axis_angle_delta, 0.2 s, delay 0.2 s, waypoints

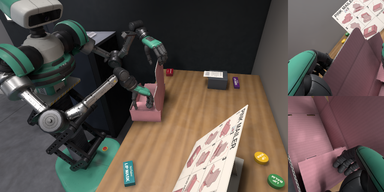R 524 15 93, -5 -14 -99, 70 70 -13, 47, tips 15 16 125, 21 80 126, 4 76 126, -12 77 122, -27 80 110. L 562 176 260, 22 -13 -97, -84 48 -26, 63, tips 15 -8 124, 21 -85 125, 4 -85 125, -13 -86 121, -27 -88 109. Base. Camera 822 -647 649, -32 76 -57, 94 33 -9

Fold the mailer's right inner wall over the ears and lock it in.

right position: 1.0 -0.1 -0.5; rotation: 0.12 -0.05 0.99 16.7; gripper: 2.6; thumb: 0.1 1.7 -0.4; index: 0.0 -1.1 -0.2; middle: 0.0 -0.6 -0.2; ring: 0.0 -0.1 0.0; little: 0.0 -0.2 0.0
left position: 0.0 0.0 0.0; rotation: -0.07 -0.19 0.98 0.8; gripper: 6.2; index: 0.0 -0.1 0.0; middle: 0.0 0.0 0.0; ring: 0.0 0.0 0.0; little: 0.0 0.0 0.0
base: 0.0 0.0 0.0
